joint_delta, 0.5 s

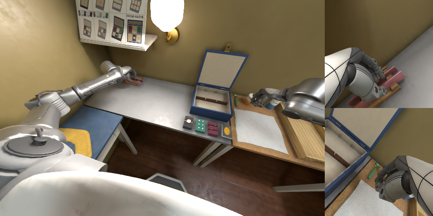R joints 51 80 -63 118 50 -53 59, 642 -367 144, 0 0 -100, 100 8 0, 0, tips 21 63 125, 25 79 135, 7 62 135, -12 52 128. L joints 34 61 -39 86 51 -36 23, 760 451 71, 25 -5 -97, -95 18 -26, 17, tips 16 -34 134, 25 -67 135, 7 -67 135, -11 -43 71. Torso joints 691. Base. Camera 128 21 604, 60 17 -78, 28 -96 0

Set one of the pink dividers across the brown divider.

R500500500500501500500500t500500500m500500500r500500500 L527490484442545521448500t500500500i501500500m500500500r500500500 B500500500
